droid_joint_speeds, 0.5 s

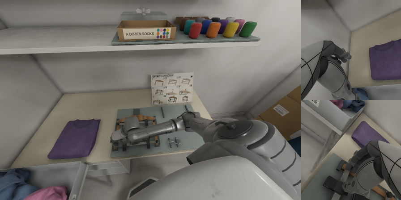R joints 30 32 -69 114 31 -56 12, 458 17 827, 0 0 -100, 37 93 0, 30, tips 15 27 135, 26 72 135, 7 73 135, -11 44 71. L joints 2 77 13 136 65 -82 42, 498 450 1170, 0 0 -100, -100 0 0, 104, tips 9 10 133, 25 -112 135, 6 -113 135, -11 -113 131. Torso joints 834. Base. Head -29 46. Camera 127 -36 1534, 61 -34 -72, -48 -88 0

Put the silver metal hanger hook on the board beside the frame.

[0.01, 0.00, 0.00, 0.01, 0.01, -0.01, 0.00, 0.73, 0.001, 0.003, -0.002, 0.000, 0.000, 0.000, 0.000, 0.000, 0.000, 0.000, 0.000, 0.000, 0.00, 0.00, 0.00, 0.00, 0.00, 0.00, 0.00, 0.00, 0.000, 0.000, 0.000, 0.000, 0.000, 0.000, 0.000, 0.000, 0.000, 0.000, 0.000, 0.000, 0.001, 0.000, 0.000, 0.000, 0.00, 0.00]
